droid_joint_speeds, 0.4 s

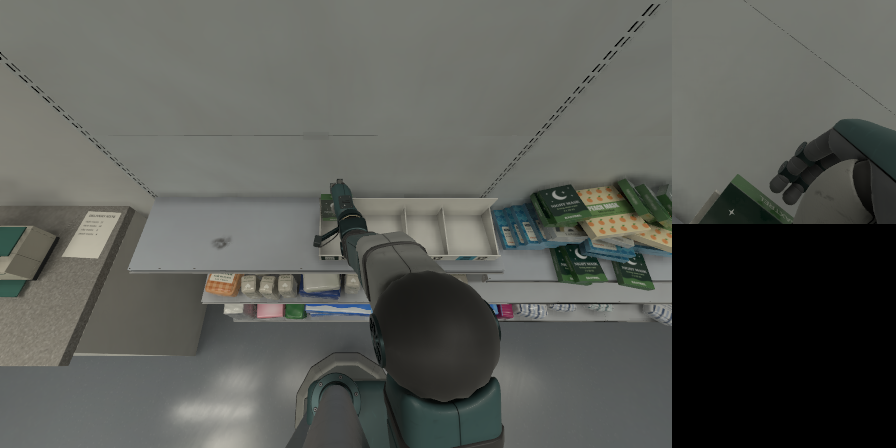R joints -99 44 107 -40 7, -62 662 251, -15 51 -84, -4 85 52, 30, tips 15 24 124, 21 69 125, 4 69 125. Torso joints 938. Base. Head 90 62. Camera -60 238 890, 0 47 -88, 100 0 0

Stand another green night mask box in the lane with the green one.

[0.01, -0.24, 0.28, 0.01, -0.03, 0.68, 0.000, 0.000, 0.000, 0.000, 0.000, 0.000, 0.000, 0.000, 0.000, 0.000, 0.000, 0.000, 0.000, 0.00, 0.00]
